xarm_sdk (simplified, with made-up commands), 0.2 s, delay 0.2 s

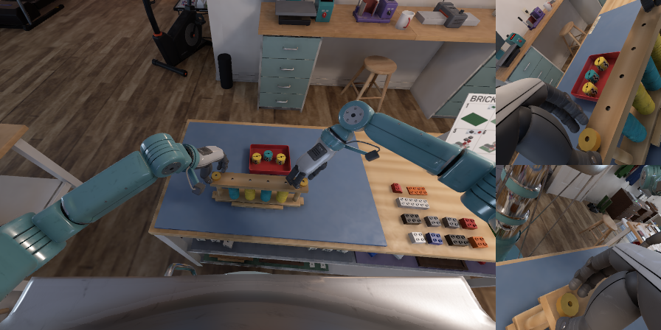R 400 -166 164, 0 0 -100, -43 90 0, 36, tips 15 21 124, 24 72 125, 7 73 125. L 421 97 166, 0 0 -100, -82 58 1, 36, tips 16 -21 124, 24 -72 126, 7 -72 125. Base. Head 0 56. Camera 101 0 687, 56 0 -83, 0 -100 0
right.set_servo_cartesian([400.0, -166.1, 164.4, 180.0, 0.2, -154.7])
right.set_gripper_position(323)
right.move_thumb(14.6, 21.1, 123.9)
right.move_index(23.5, 72.0, 124.8)
right.move_middle(6.6, 72.9, 124.9)
left.set_servo_cartesian([420.9, 97.4, 165.6, 179.7, 0.1, -125.3])
left.set_gripper_position(322)
left.move_thumb(15.5, -21.0, 124.3)
left.move_index(23.8, -72.4, 125.7)
left.move_middle(6.6, -72.5, 125.3)
base.move(0.0, 0.0, 0.0)
head.move(-0.1, 56.0)

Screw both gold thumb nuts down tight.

right.set_servo_cartesian([399.5, -166.0, 162.8, 180.1, 0.1, -98.6])
right.set_gripper_position(237)
right.move_thumb(15.6, 28.6, 123.9)
right.move_index(23.5, 65.5, 124.8)
right.move_middle(6.6, 65.4, 124.9)
left.set_servo_cartesian([422.8, 97.5, 164.5, 180.0, -0.1, -68.9])
left.set_gripper_position(241)
left.move_thumb(15.5, -26.0, 124.3)
left.move_index(23.8, -66.4, 125.7)
left.move_middle(6.6, -67.5, 125.3)
